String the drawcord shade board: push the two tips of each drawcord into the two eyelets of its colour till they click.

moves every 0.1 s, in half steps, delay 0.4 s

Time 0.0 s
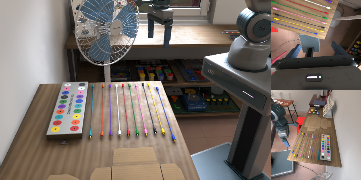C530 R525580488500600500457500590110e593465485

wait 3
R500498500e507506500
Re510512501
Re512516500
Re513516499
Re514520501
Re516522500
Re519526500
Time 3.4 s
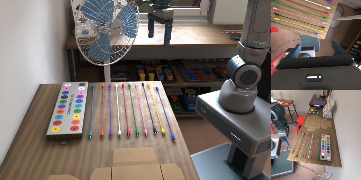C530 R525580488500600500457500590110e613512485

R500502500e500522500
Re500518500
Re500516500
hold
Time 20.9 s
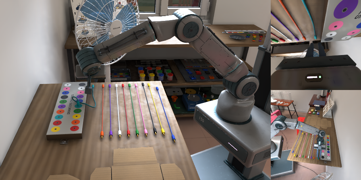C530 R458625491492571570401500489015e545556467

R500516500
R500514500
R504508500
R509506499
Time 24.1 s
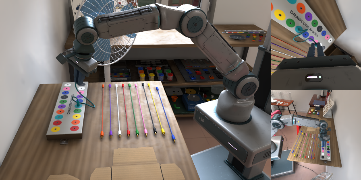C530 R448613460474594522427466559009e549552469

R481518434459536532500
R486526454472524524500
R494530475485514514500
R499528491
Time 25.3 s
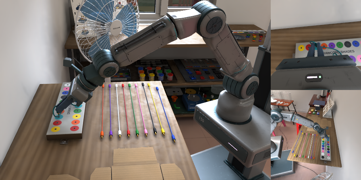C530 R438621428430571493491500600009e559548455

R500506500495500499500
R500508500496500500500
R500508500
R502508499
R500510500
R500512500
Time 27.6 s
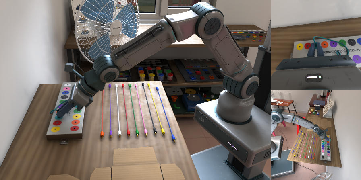C530 R439626428430571491491503600009e557549456

hold
R499496498498500501510
hold
hold
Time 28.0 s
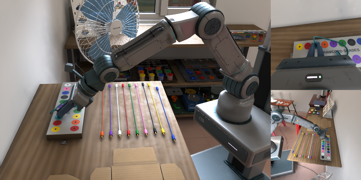C530 R439626428430571492491502600009e558549455

hold
R504496502
R508490502
R513480502
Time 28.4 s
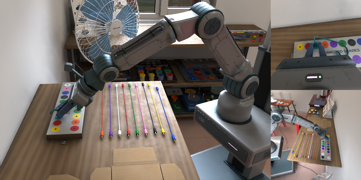C530 R438625428430571491491503600019e558549455

R520470502
R529464501496506493500
R538460498487516482500
R545464489475528466500
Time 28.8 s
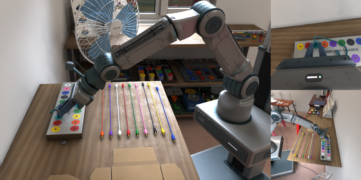C530 R440624428430571491491503600019e558548456

R552472482462542453500
R556482477454552439500
R558490472447558432500
R557498470444562427500
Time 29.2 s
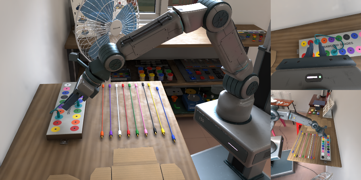C530 R446616428435576492499510599019e563544458

R558502469442564425500
R558506469444564427500
R558512472442564428500
R553520472447560432500
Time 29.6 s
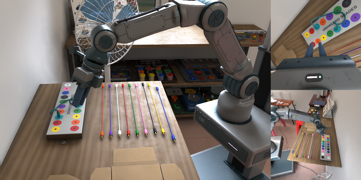C530 R458612423467592481544533583019e561545460

R548526475451552439500
R540532480462540453500
R526534489476528468500
R515532493487514482500
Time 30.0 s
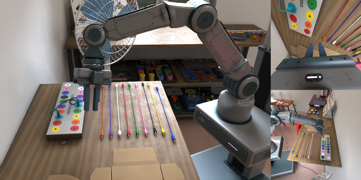C530 R469614416499587451589524539019e555548465

R505532497
R500526500
R500518500500500500500
R500510500
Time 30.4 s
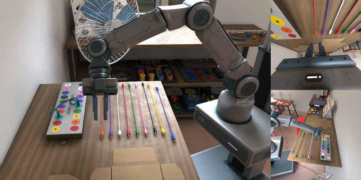C530 R477620412507572431599501511019e554548471

hold
hold
hold
R500504500
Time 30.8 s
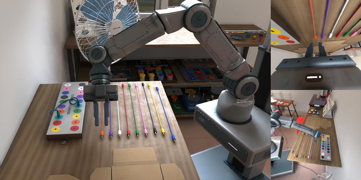C530 R477625412507571430599500510019e552549471

R500510500
R500518500
R500524500
R500526500
R500526500502500499500
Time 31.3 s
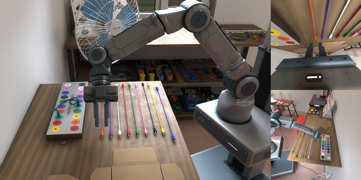C530 R477626412507571430599500510019e552549471

R498520501
R500514500
hold
R501504502
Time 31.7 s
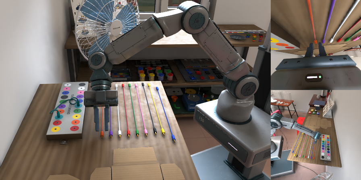C530 R477630412507571430599499510019e550551471

hold
R501504502500500500481
hold
hold
hold
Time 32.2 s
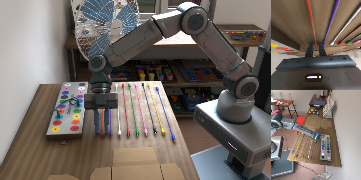C530 R477632412507571430599500510019e549551471

hold
hold
hold
R500500500
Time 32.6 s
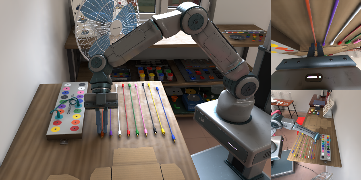C530 R477632412507571430599500510009e549551471

R498494501
R496480500505496504500
R494468501508492509500
R488462503515482521500
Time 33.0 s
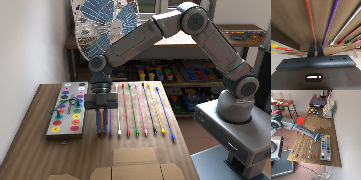C530 R477632412507571430599500510009e549551471

R481458507524470532500
R473456509537458545500
R468456513545450555500
R463456513549446561500
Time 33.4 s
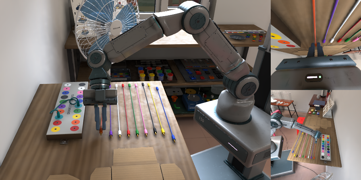C530 R476628413507574433599503514009e550550470

R462458514551444565500
R462466514554442565500
R462472514554442565500
R463484516551442565500
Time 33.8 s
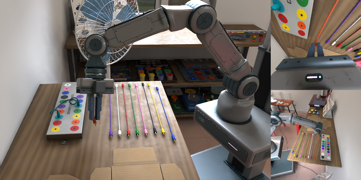C530 R470619415497590456584526548009e554548465

R464492515550444563500
R469504514547448558500
R471512511540454550500
R478520511530466538500
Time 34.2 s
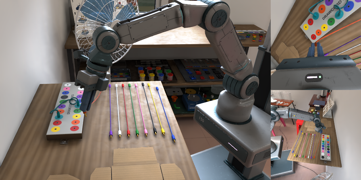C530 R462613418465592484541530586009e562544459

R485526507521478527500
R495530503511488514500
R498528501
R499522503
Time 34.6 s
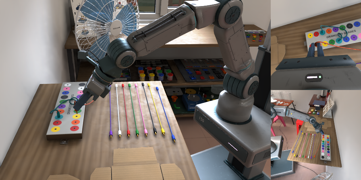C530 R455613421436576493499508600009e570540456

R500516500
hold
R500504500
hold
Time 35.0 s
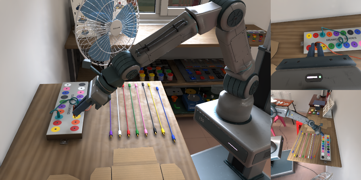C530 R454619421430571493491500600009e571541452

hold
hold
R501504502502500499500
R499510503
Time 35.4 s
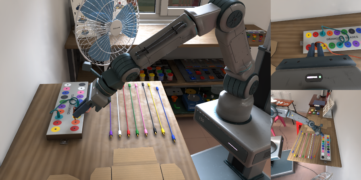C530 R454621421430571493491500600009e571542451

R498512501
R498510501
R500508500
R501508502
R501512502
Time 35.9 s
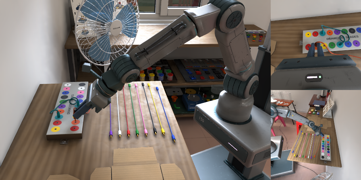C530 R454622422430571494491499600009e571542451

R501516502502500499500
hold
R500512500
hold
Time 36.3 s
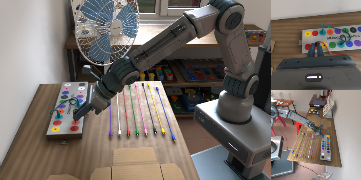C530 R454623422430571494491500600009e570543450

hold
R500514500
R501520502500500496500
R501528502501500495500
R501532502
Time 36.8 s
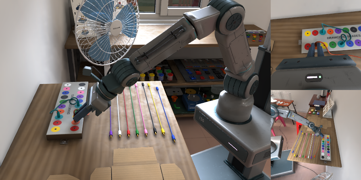C530 R454624421429571494491499600009e570543449

R501534502502500492500
hold
hold
R500522500
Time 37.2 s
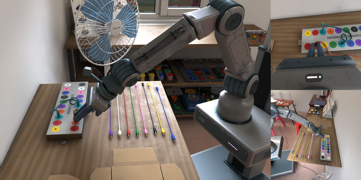C530 R454625421429570493490500600009e570543449

R500514500502500496500
R500504500502500499500
R500500500501500502500
R498496501
hold
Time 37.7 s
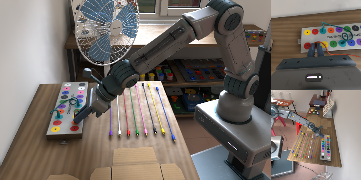C530 R454626421430571493490500600009e569543450

R498494501
hold
hold
R500494500501500502511
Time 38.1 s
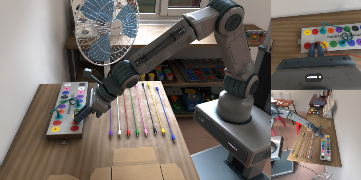C530 R454626421430571494490499600009e570543449

hold
hold
R500504500
R503500501
R507494500
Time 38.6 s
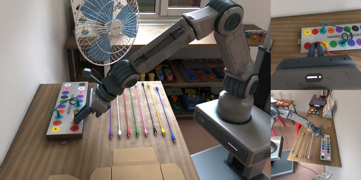C530 R454626421430571494490499599019e570543450

R514484503
R519476505
R524472516506494494500
R531472535517484485500
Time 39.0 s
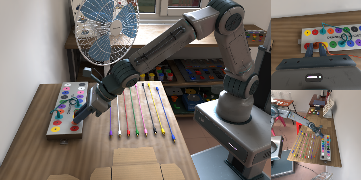C530 R454625422430571494490499599020e570543449

R531474566533472473500
R531478589547458462500
R529488609558448453500
R527496622565440446500
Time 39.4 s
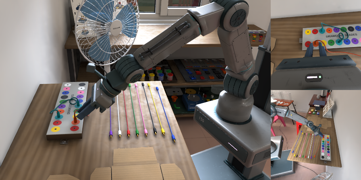C530 R458621422431572494489497599020e573540452

R527502629570436441500
R526504632573436439500
R527506633574436441500
R525508630572436442500
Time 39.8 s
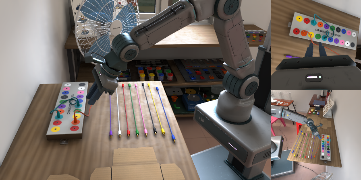C530 R464617440451587502459475588020e571537467

R524514624567440445535
R523518610561448451500
R518522587549458461500
R512522558534472475500
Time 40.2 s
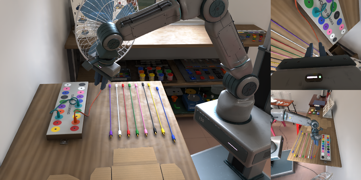C530 R470617466482593533415468542020e563541470

R506522534519484486500
R503522512
R500518504
R500514500
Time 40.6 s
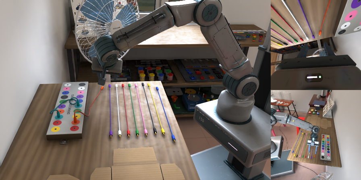C530 R475620488494576564400493498055e559544470

hold
hold
R500500500
hold
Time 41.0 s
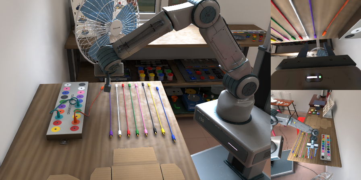C530 R476624493494571570400500490055e558545469

hold
R500506500500500500465
R500512500
R500518500
R501522502
R501526502
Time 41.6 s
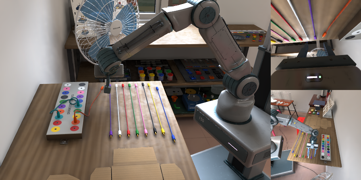C530 R476625493493571570400500491055e557545469

R501526502
R500520500
R500514500
hold
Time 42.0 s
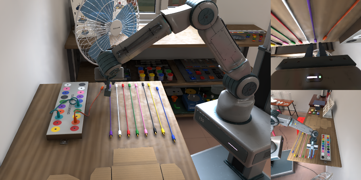C530 R476629493494571570400500491020e556546469

R500506500
R500506500499500498481
hold
hold
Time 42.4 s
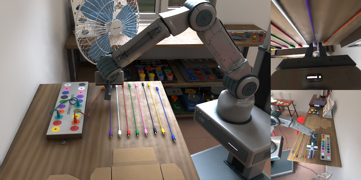C530 R476633493493571570400500491019e555547468

hold
hold
hold
hold
R500500500
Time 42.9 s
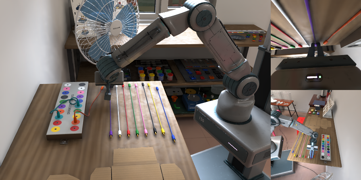C530 R476633493494571570400500491008e555547468

R500494500
R498482497495504503500
R496470493491508508500
R486462485480518517500
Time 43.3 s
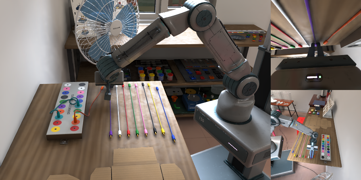C530 R476633493494571570400500491008e555547468

R477458474469530526500
R468456463455542537500
R463454455445550545500
R459456452439554549500
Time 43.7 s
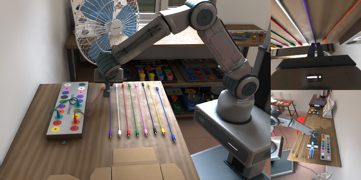C530 R476629492494573568400498493008e556546469

R455460450435556551500
R457464449434558552500
R457470449435558554500
R459484448436558553500
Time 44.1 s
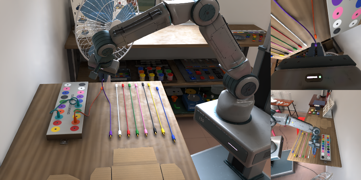C530 R470620485490588547406476525008e559543473

R461494451437556550500
R463504455442552547500
R469510460451546542500
R477522467462534530500
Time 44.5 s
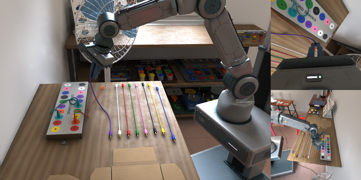C530 R460613475467593513438468572008e565538478

R485526479473522521500
R492528491486512511500
R498528497496504505500
R501524497
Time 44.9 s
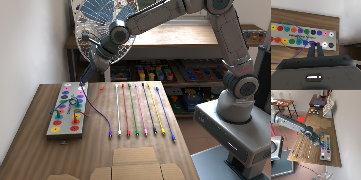C530 R453613465438579495479489597008e571535478

R500516500500500500500
R500508500
hold
hold
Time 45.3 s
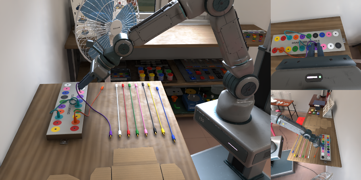C530 R450618463430571493491500600008e569536475

hold
hold
R500506500
R499510498
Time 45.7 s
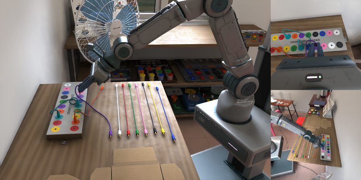C530 R450621462430571493491500600008e569537475

R497512499
R500510500
R500508500
R500510500
R500512500
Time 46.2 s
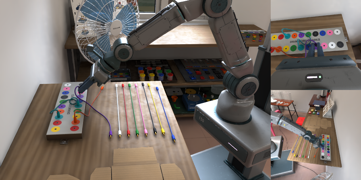C530 R450622462430571493491500600008e568537475

R500514500499500498500
R500512500
hold
hold
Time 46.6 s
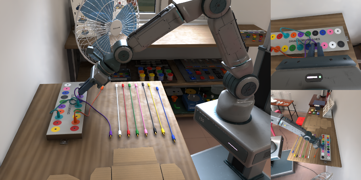C530 R450624462430571493491500600008e567538475

R500514500
R502520499500500496500
R502524499
R502528499501500495500
R500524500501500495500
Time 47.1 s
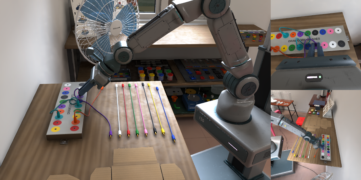C530 R450624462430571493491501600008e567538475

R500524500
hold
R500522500
R500514500500500496500
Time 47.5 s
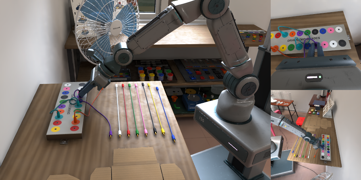C530 R450626462430571493491501600008e566538475

R499506498501500497500
R499500498
R499498498500500500500
R499496498
hold
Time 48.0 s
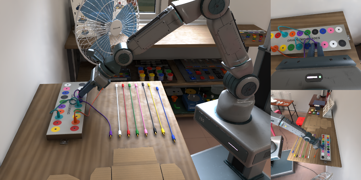C530 R450626462429571493491500600008e566538475

hold
R500496500498498501511
hold
R500498500
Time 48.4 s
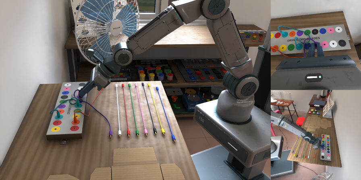C530 R450626462430571493491500600008e566538474

hold
R503498501
R508492502
R514484503
